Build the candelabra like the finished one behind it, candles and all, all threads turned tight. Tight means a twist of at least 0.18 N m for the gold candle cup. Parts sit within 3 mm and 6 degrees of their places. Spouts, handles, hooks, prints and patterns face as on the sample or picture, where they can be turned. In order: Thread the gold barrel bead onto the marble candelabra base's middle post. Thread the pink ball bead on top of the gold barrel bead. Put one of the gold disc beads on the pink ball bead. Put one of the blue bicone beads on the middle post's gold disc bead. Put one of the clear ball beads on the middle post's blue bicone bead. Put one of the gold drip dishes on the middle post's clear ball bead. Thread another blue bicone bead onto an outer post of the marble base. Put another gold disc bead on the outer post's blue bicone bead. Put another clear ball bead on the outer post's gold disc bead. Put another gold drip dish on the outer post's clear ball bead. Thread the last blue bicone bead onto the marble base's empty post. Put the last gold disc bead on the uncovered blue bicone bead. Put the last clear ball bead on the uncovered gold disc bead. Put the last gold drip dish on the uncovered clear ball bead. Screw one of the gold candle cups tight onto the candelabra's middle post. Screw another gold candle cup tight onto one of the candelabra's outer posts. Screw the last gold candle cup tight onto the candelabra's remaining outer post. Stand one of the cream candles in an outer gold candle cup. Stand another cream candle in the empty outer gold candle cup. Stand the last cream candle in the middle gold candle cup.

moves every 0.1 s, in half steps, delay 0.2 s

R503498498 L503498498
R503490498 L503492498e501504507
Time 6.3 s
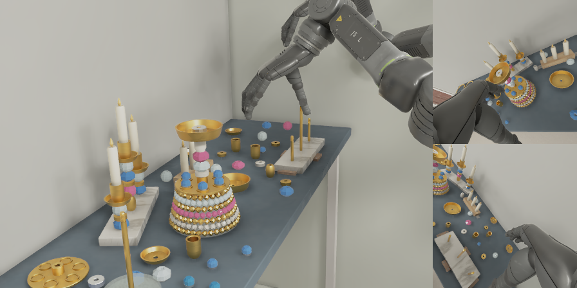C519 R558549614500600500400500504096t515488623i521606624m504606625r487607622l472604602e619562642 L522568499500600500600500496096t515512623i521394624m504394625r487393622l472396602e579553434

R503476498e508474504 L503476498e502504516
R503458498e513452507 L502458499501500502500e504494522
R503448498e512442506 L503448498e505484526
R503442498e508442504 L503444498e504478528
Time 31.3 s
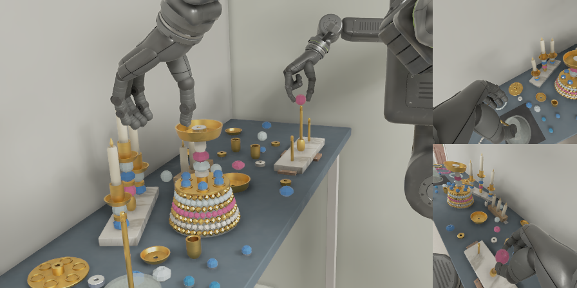C519 R551586598502593463400500494014t515527624i515567625m507545563r490543556l478542550e649545607 L474546420508598518591500458047t515484624i521422626m504422625r488422622l473420609e556498358

hold
hold
hold
hold
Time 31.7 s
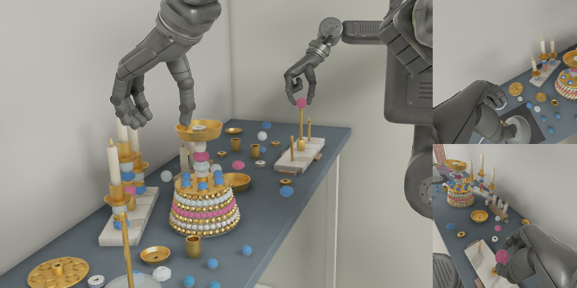C519 R551588598503593463400500494014t514526624i516567625m507545563r490543556l478542550e650546607 L474546420508598518591500458047t515484624i521422626m504422625r488422622l473420609e556498358

R498522501
R498544501
R497558502t502513497i501487497
R498560501501500502500
R498562501
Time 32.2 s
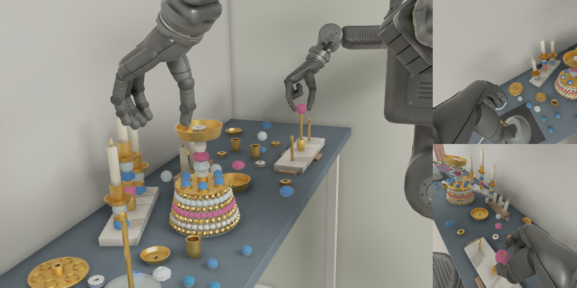C519 R551593598503593463400500494014t514527624i516567625m507545563r490543556l478542550e650547606 L474546420508598518591500458047t515484624i521422626m504422625r488422622l473420609e556498358

R498562501
R498556501
R498550501e494518495
R498530501e496508498
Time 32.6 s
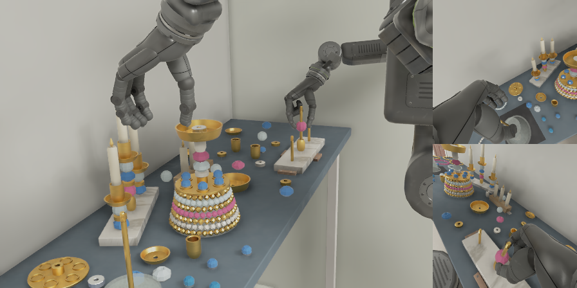C519 R551606598502593463400500494014t515526624i515567625m507545563r490543556l478542550e649553604 L474546420508598518591500458047t515484624i521422626m504422625r488422622l473420609e556498358

Re497504500
hold
hold
Rt501510497i501490497
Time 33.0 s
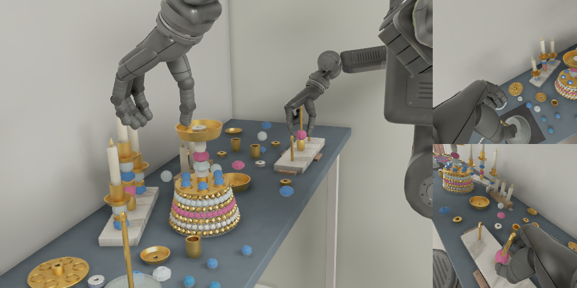C519 R551612598502593463400500494014t515526624i515567625m507545563r490543556l478542550e648556603 L474546420508598518591500458047t515484624i521422626m504422625r488422622l473420609e556498358

R498500501500502500500t500503499i500497499
Rt500499500i500501500
R498496501t500499500i500501500
R498476501t500498500i500502500
R498450501499498498500t500498500i500502500
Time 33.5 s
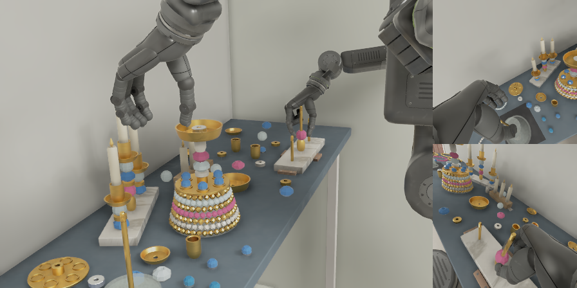C519 R551612598502593463400500495016t515525624i515568625m507545563r490543556l478542550e649556603 L474546420508598518591500458047t515484624i521422626m504422625r488422622l473420609e556498358

R498422501t500495500i500505500m500500502r500499501l500499501
R498410501t500492500i500508500m500499506r500499502l501497503
R498418501500500500500m500498507r500498506l500499504
R497434500m499499507r500499504l501498504
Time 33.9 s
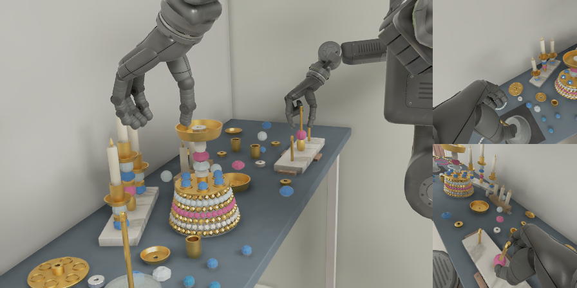C519 R551602598502593463400500494020t515522624i515571625m507545564r490543556l478542551e649551605 L474546420508598518591500458047t515484624i521422626m504422625r488422622l473420609e556498358

R485450481502502499500m499500505r500499506l501499505
R472462464504504499500r500499505
R460490455506506501500m500501502l500501503
R453518458508508501500r500500502l500500502e468490517
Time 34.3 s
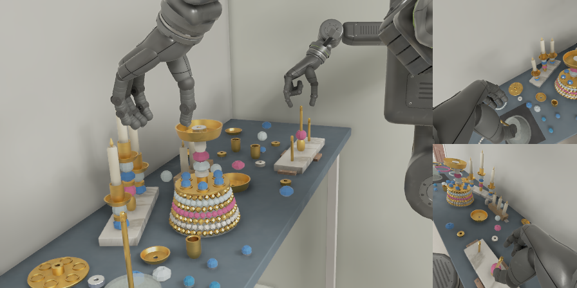C519 R551588597502593463400500494029t515516624i515578625m506543572r490541562l479539556e650545607 L474546420508598518591500458047t515484624i521422626m504422625r488422622l473420609e556498358

R444534473510508500500e451562502
R425540498511508501500e431610490
R412544520510508500500e416608486
R406546532508508501500
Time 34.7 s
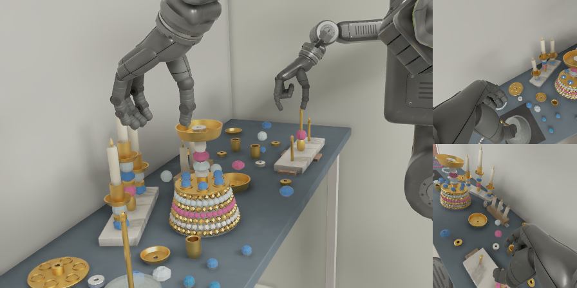C519 R542589589501595469400500499030t515516624i515578625m506544574r490540566l478539559e643545610 L474546420508598518591500458047t515484624i521422626m504422625r488422622l473420609e556498358

R405548538507508499500
R408550541507508499500
R412554543506508501500
R417556544504508502500
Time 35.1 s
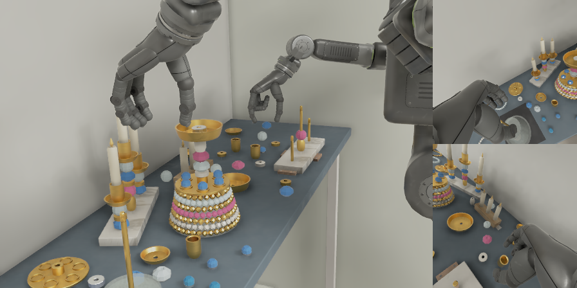C519 R523599594499597474400501505030t515516624i515578625m506544574r490540566l478539559e624564607 L473546420508598518591500458047t515484624i521422626m504422625r488422622l473420609e556498358

R419558545506508501500
R423556544506506501500
R433554537504506502500
R451546525504506502500
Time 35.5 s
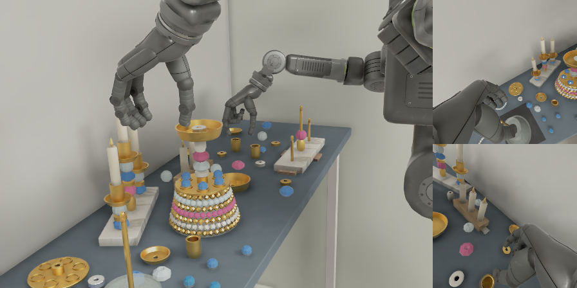C519 R505611603499597478400501510030t515516624i515578625m506544574r490540566l478539559e606572603 L473546420508598518591500458047t515484624i521422626m504422625r488422622l473420609e556498358

R471532515
R489516509
R499504506501502502500
R502500503
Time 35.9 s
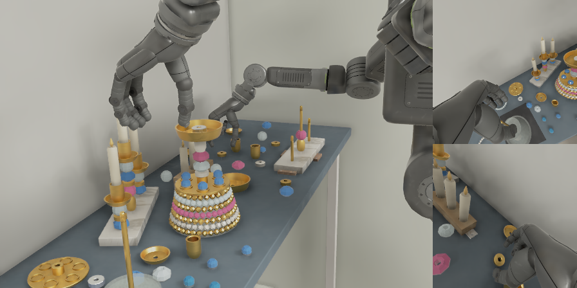C519 R494620608498598480401501513030t515516624i515578625m506544574r490540566l478539559e594574598 L473546420508598518591500458047t515484624i521422626m504422625r488422622l473420609e556498358

hold
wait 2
R502498503
hold
hold
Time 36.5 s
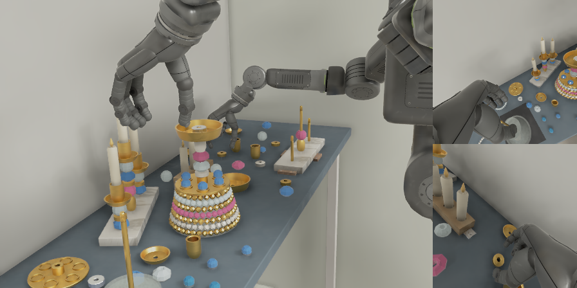C519 R493621608497598480401500514030t515516624i515578625m506544574r490540566l478539559e594574598 L473546420508598518591500458047t515484624i521422626m504422625r488422622l473420609e556498358

hold
R500510500t500504500i500496500
R502518499t500505500i500495500
R502524499t500505500i500495500
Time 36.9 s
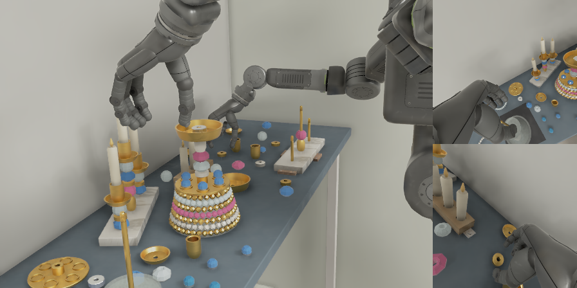C519 R494621609497598480401500514030t515516624i515578625m506544574r490540566l478539559e594574598 L473546420508598518591500458047t515484624i521422626m504422625r488422622l473420609e556498358

R501522502t500500501i500499500
R500518500t500504499i500495499m500500499l500501499
R500512500t500501500i500498500m500499500l501500500
Rt500504499i500497500
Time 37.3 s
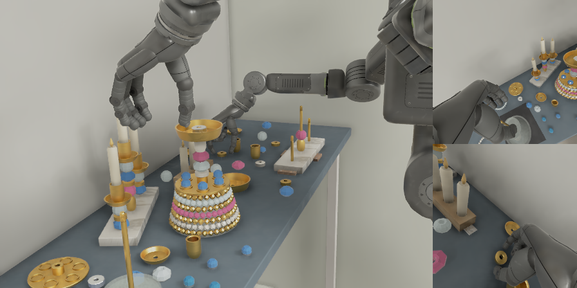C519 R494625609497598480401500514024t515520625i515573625m506544574r490540566l478539559e594575597 L473546420508598518591500458047t515484624i521422626m504422625r488422622l473420609e556498358

Rt501508499i501493499m500500498r500500498l500500499
R501500502t501514497i501487497m500500497r500500497l500500497
Rt499498501i499502501m500501501r500500501l500500501
Rt499494501i499506501m500500502r500500502
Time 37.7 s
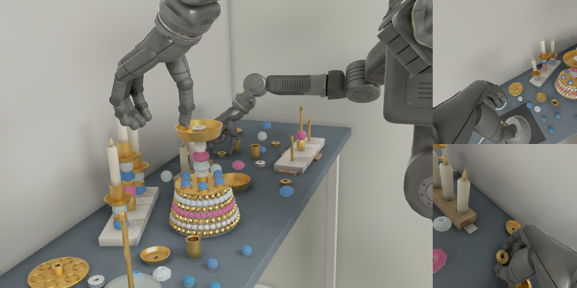C519 R494626608497598480401500514014t516526624i516567625m506543572r490540565l479539558e594576596 L473546420508598518591500458047t515484624i521422626m504422625r488422622l473420609e556498358

Rt499493501i499506501l500500502
Rt500501500i500497500m500500501
Rt500505500
Ri500494500
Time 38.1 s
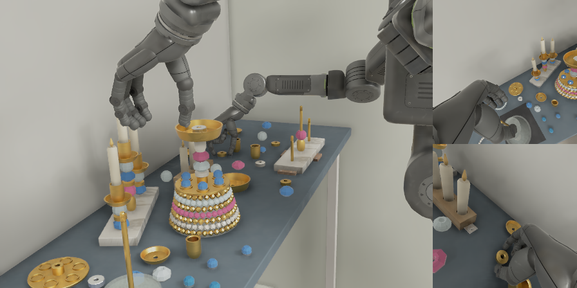C519 R494626608497598480401500514020t515523624i515572626m506543574r490540566l478539560e594576596 L473546420508598518591500458047t515484624i521422626m504422625r488422622l473420609e556498358

R501500502500502500500t500505500i500495500
Rt500503499i500496499
R500500500500502500500t500508498i501491497m500500498r500500498l501501498
R500500500500502500500t501513497i502486496m500500497r500500497
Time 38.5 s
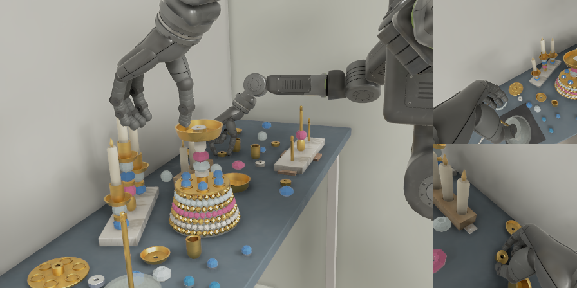C519 R494626608497598480401500514013t515527624i515567626m506543574r490540566l478539560e594576596 L473546420508598518591500458047t515484624i521422626m504422625r488422622l473420609e556498358

Rt501509498i502491498m500500497r500500497l501501497
Rt501506499i501496499m500500497r500500497
R500500503m500500497r500500497l500500498
Rm500500497r500500497l500500498
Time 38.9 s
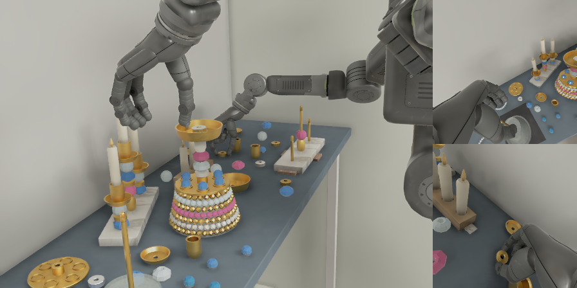C519 R494626608497598480401500515012t515527624i516565625m506543571r490540563l479540557e594576596 L473546420508598518591500458047t515484624i521422626m504422625r488422622l473420609e556498358

R501498502t500505499m500500497r500500497l500500498
R506486501
R513470500m500501498r500501498l500501498
R533452497500496500500
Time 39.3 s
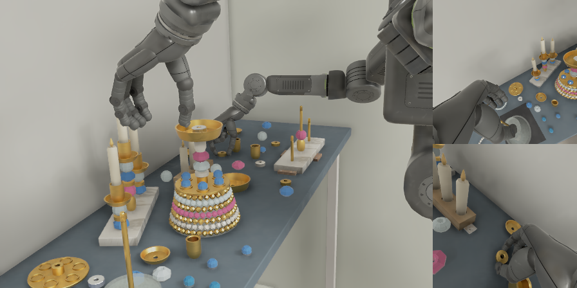C519 R494626608497598480401500515012t515527624i516566625m506543567r490540560l479540554e594576596 L473546420508598518591500458047t515484624i521422626m504422625r488422622l473420609e556498358

R554440494500492500500
R567432489500488500500t501506499i500494499r500501499
R572426485499486498500t501508498i500492498m500500499
R573428484499484498500t501509498i501491498m500500498r500501499l500501499
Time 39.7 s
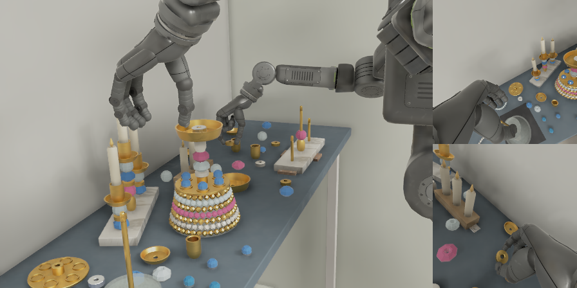C519 R502616607497598481401500512013t515527624i516566625m506544566r490541558l478541553e601574600 L473546420508598518591500458047t515484624i521422626m504422625r488422622l473420609e556498358

R576430484497484500500t501510497i502490497r499501499
R580434486497484500500t501512497i502488497m500501498r499501499
R580436486499484498500t501513496i502487496r500501499l500500499
R581436488499480498500
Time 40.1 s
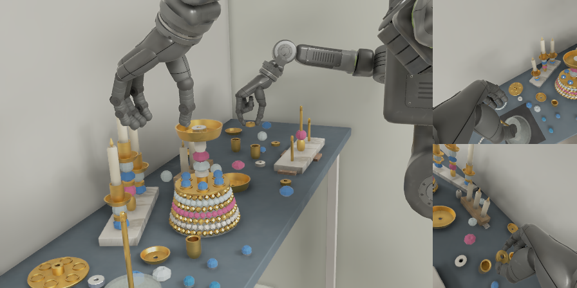C519 R517601604499598481400500501012t516528624i516566625m506544564r490542557l478542552e616567606 L473546420508598518591500458047t515484624i521422626m504422625r488422622l473420609e556498358

R581438488497478500500
R581446490497474500500
R578460493499472498500
R565482495499478498500
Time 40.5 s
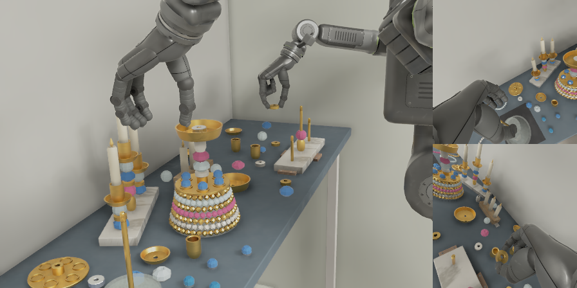C519 R535588601502598481401500487012t516528624i516565625m506545563r490543556l478542551e631555610 L474546420508598518591500458047t515484624i521422626m504422625r488422622l473420609e556498358

R546500497499488498500e544434501
R523506497499494498500t501510497i501490497
Rt500506499i500494499
Rt500505499i500495499m500499501
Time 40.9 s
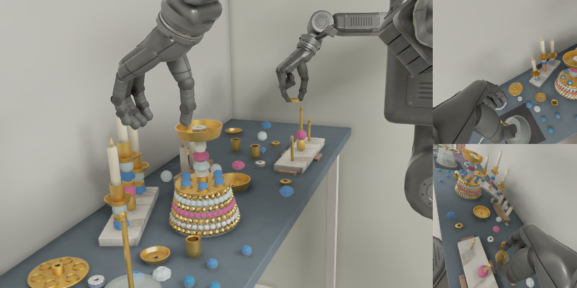C519 R547586600505598481403500475012t516528624i516565625m506545563r490543556l478542551e643540611 L474546420508598518591500458047t515484624i521422626m504422625r488422622l473420609e556498358

Rr500500501l501500501
Rm500499502l501499501
Rr500499501
hold
hold
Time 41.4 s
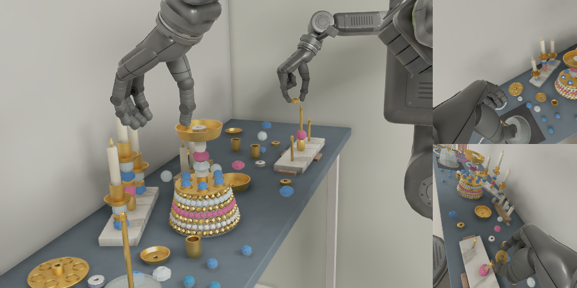C519 R547586600506598481403501474013t515528624i515566625m506544564r490543557l478541552e644538611 L474546420508598518591500458047t515484624i521422626m504422625r488422622l473420609e556498358

R497502502
hold
R498500501
hold
R506500495e508500497
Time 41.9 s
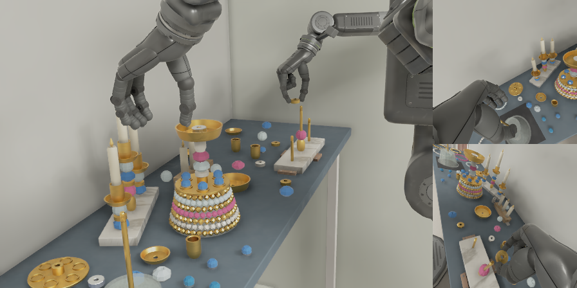C519 R547586600506598481403501474013t515528624i515566625m506544565r490542558l479541552e644539611 L474546420508598518591500458047t515484624i521422626m504422625r488422622l473420609e556498358

R519502488498500501500e525520486
R523504487e527530482
R515508493500500500500e517526487
R504510499e505514494
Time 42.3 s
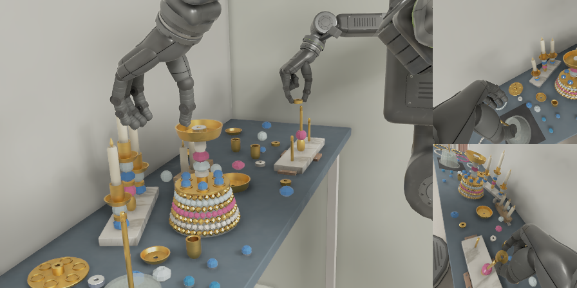C519 R550586598505598480403500474013t515528624i515566625m506544565r490542558l479541552e646540610 L473546420508598518591500458047t515484624i521422626m504422625r488422622l473420609e556498358

R500512500e503506498
R498510501
hold
hold
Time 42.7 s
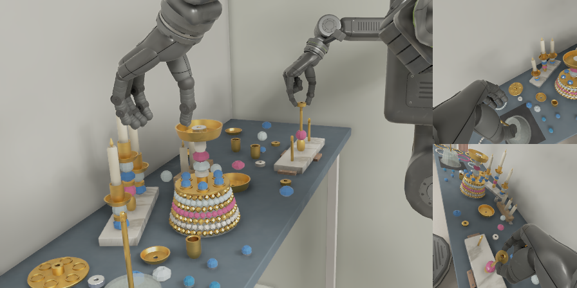C519 R551589598505598481403500474013t515528624i515566625m506544565r490542558l479541552e648544608 L474546420508598518591500458047t515484624i521422626m504422625r488422622l473420609e556498358

hold
R498522501
R497544500
R497558500
R498560501
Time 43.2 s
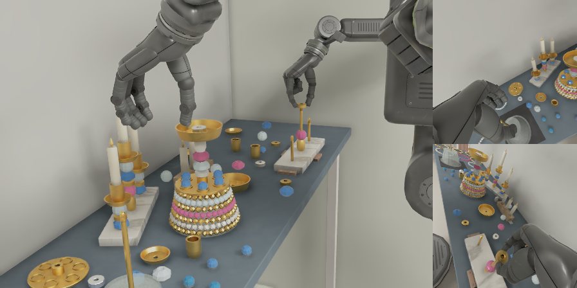C519 R551590598505598481403500474013t515528624i515566625m506544565r490542558l479541552e648544608 L474546420508598518591500458047t515484624i521422626m504422625r488422622l473420609e556498358

R498556501
R498548501
R498530501
hold
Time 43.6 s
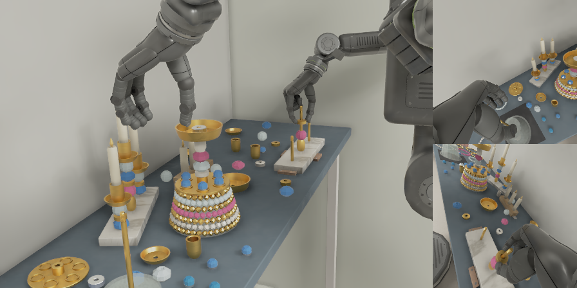C519 R551602598505598481404500474013t515528624i515566625m506544565r490542558l479541552e647549607 L474546420508598518591500458047t515484624i521422626m504422625r488422622l473420609e556498358

hold
hold
Rt500503499i501497499
R498498501500498500500t501500500i500499500
Rt500499500i500501500
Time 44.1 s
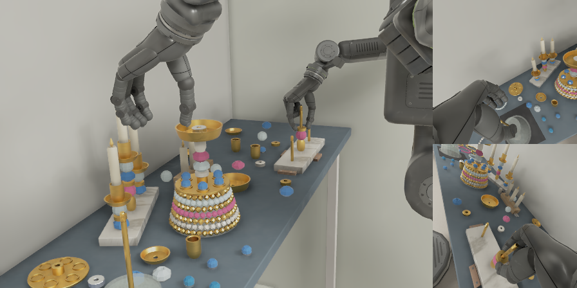C519 R551606598505598481403500474013t515528624i515566625m506544565r490542558l479541552e647551606 L474546420508598518591500458047t515484624i521422626m504422625r488422622l473420609e556498358

R498496501t500498500i500502500
R498476501t500498500i500502500
R498450501500502500500t500497500i500503500
R498430504t500492500i500508500m500499503r500499502l500499502
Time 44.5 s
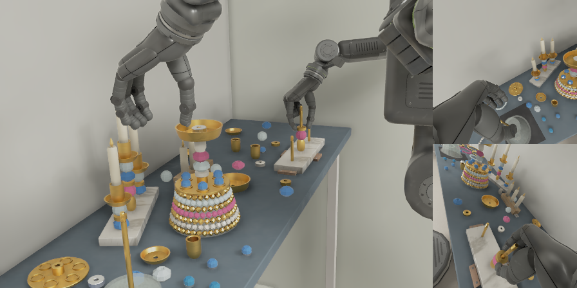C519 R551605598505598481404500473016t515526624i515568625m506544565r490542558l479541552e647551606 L474546420508598518591500458047t515484624i521422626m504422625r488422622l473420609e556498358

R498424501t500487500i500513500m500500506r500497503l500499504
R494436489t500488500i500512500m500500506r500499506l500499503
R492456471t500492500m500500505
R487480441m500500504l500500502e495474509
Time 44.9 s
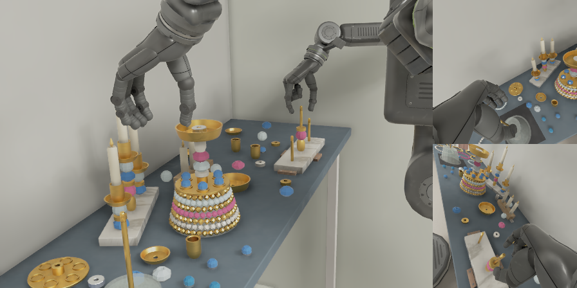C519 R551591598505598481403500474031t515516624i515579625m506544569r490540560l478540555e648545608 L474546420508598518591500458047t515484624i521422626m504422625r488422622l473420609e556498358

R487504414500498500500r500500502e487470513
R487532404500496500500r500500502e479500509
R485552405500496500500l501500502e475556497
R479556405498494501500e463602481
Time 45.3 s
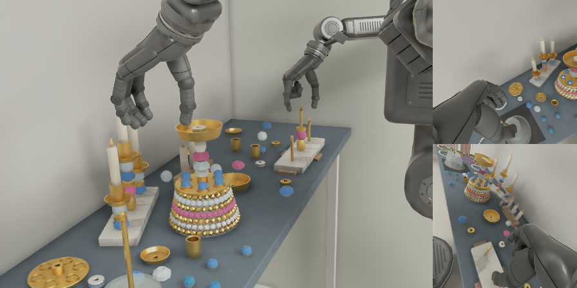C519 R549589584506598482404500473038t515510624i515583625m506544574r490540565l478540557e646539610 L474546420508598518591500458047t515484624i521422626m504422625r488422622l473420609e556498358

R471552404498490501500
R463548407l500500501
R457548409500494500500
R456548407500492500500
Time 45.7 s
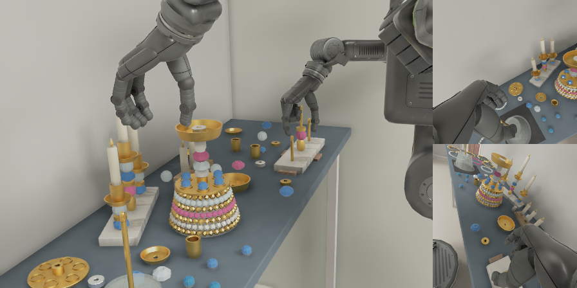C519 R545600564506598481405500468039t515510624i515583625m506544574r490541566l479540559e639557607 L474546420508598518591500458047t515484624i521422626m504422625r488422622l473420609e556498358

R459548411500490500500
R461546414500488500500
R464542421500486500500
R472536438500488500500
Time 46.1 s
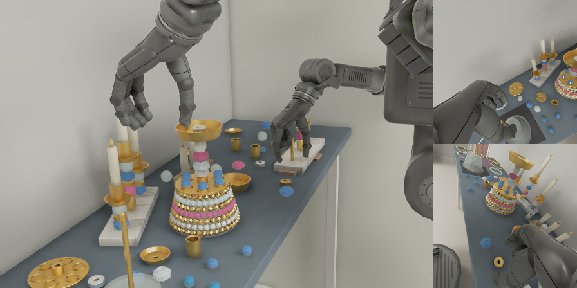C519 R536611544508598482407500462039t515510624i515583625m506544574r490541566l479540559e625577598 L473546420508598518591500458047t515484624i521422626m504422625r488422622l473420609e556498358

R481530459498492501500
R491516482
R498506497
R501500502500500500500
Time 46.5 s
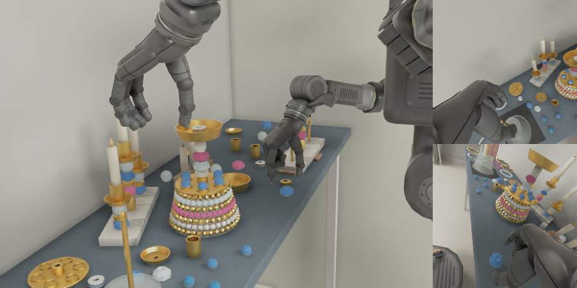C519 R531618532509598482411500455039t515510624i515583625m506544574r490541566l479540559e615586590 L473546420508598518591500458047t515484624i521422626m504422625r488422622l473420609e556498358

hold
hold
R500518503t500503500i500497500
R500536503t500509500i500492500
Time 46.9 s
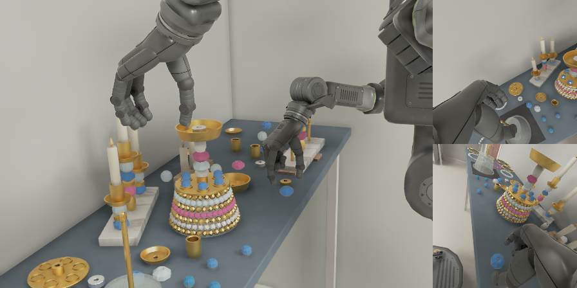C519 R531618532509598482411500455039t515510624i515583625m506544574r490541566l479540559e615587589 L474546420508598518591500458047t515484624i521422626m504422625r488422622l473420609e556498358

R502540503t500512500i500488500
R502530503t500511500i500488500
R500516503t500509500i500495500
R497504502500502500500t500501500i500495500
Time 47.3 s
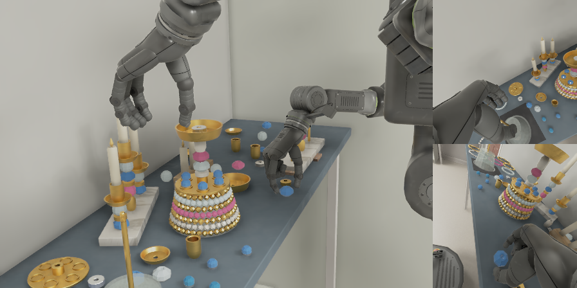C519 R531624532509598482411500455024t515519624i515574625m506544574r490541566l479540559e616587588 L473546420508598518591500458047t515484624i521422626m504422625r488422622l473420609e556498358

Rt500498500i500499500
R500500503500502500500t500502499i501493498m500500499
R501500502500502500500t501510498i502489497m500500497r500500497l500500498
Rt501513497i502487496
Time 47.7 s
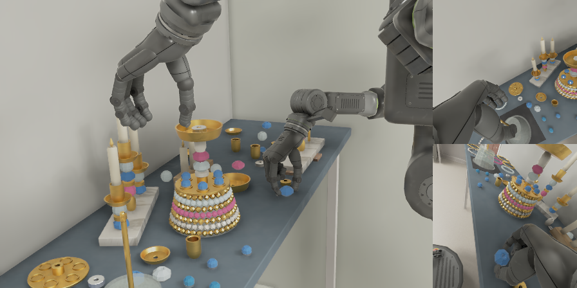C519 R531626532509598482410500456020t515522624i515569626m507544574r490541566l479540559e617588587 L473546420508598518591500458047t515484624i521422626m504422625r488422622l473420609e556498358

R500500503500502500500i501488497m500500497r500500497l501500497
Rt501513497m500500497r500500497
Rm500500497l501501498
Rm500500497r500500497l500500498
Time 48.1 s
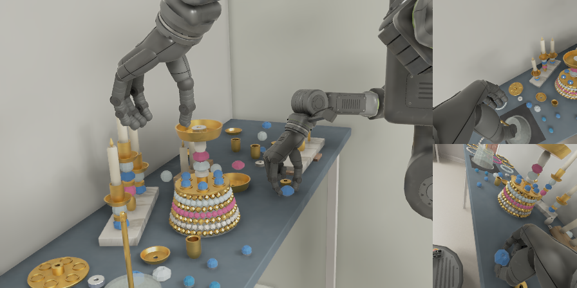C519 R531626532509598482410500457017t515523624i515567625m507544570r490540562l479540557e617588587 L473546420508598518591500458047t515484624i521422626m504422625r488422622l473420609e556498358

R500496503t501512498m500500497l500500498
R502486509m500500497r500500497l500500498
R502472519
R509460541500502500500m500500497r499501498l500501498
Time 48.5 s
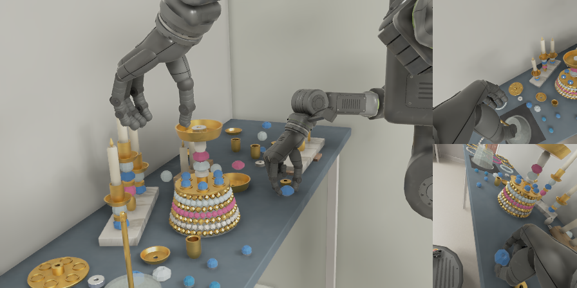C519 R531625532509598482410500457017t515524624i515567625m507544566r491540559l479540554e617588587 L473546420508598518591500458047t515484624i521422626m504422625r488422622l473420609e556498358

R516452563499504498500
R520444581499506498500
R521442585500506500500m500501499r500501499l500501499
R521442585500506500500
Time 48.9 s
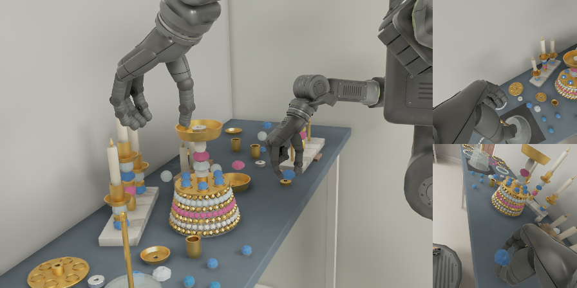C519 R534617542508598482409500459017t515524624i515567625m507544563r490541557l478541552e620583593 L473546420508598518591500458047t515484624i521422626m504422625r488422622l473420609e556498358

R523442586500506500500e543436540
R522442587500506500500r500502499e545432536
R520444588499506498500
R517444591499508498500
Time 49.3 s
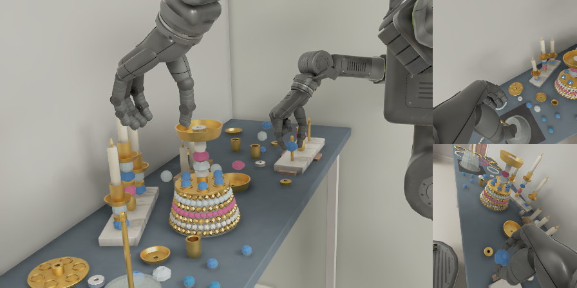C519 R539604559507598482407500463017t515524624i515567625m507545562r490542556l478542551e628570603 L473546420508598518591500458047t515484624i521422626m504422625r488422622l473420609e556498358

R517444591500508500500
R516442586500508500500
R518442585500508500500
R519454584500508500500
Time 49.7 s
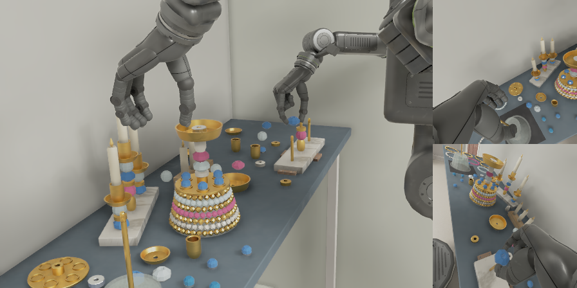C519 R542593578506598481405500468017t515524624i515567625m507545562r490543556l478542551e637554609 L474546420508598518591500458047t515484624i521422626m504422625r488422622l473420609e556498358

R518470582499506498500
R513490569499504498500
R509504551
R505508526
